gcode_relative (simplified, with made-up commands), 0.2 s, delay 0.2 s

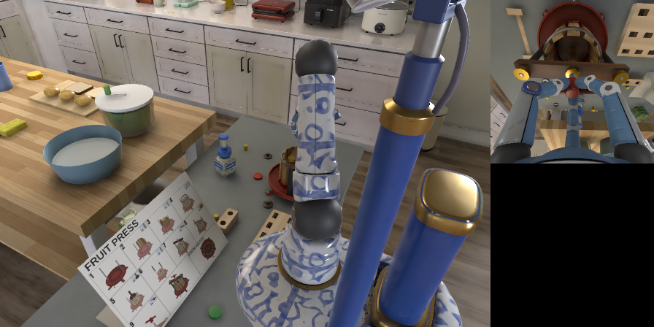R 253 -459 1027, 12 0 -99, 44 89 5, 14, tips 0 -13 144, 11 7 145, -16 11 147. Base. Camera -65 553 1703, 38 -70 -61, -88 -48 -1

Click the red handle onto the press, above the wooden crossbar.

G91 G1 X-1.7 Y-0.5 Z0.2 A0.2 B0.6 C0.0 S16.3
M100 (thumb) 0.0 -8.5 4.5
M100 (index) 11.8 6.4 7.3
M100 (middle) -13.6 7.3 7.3
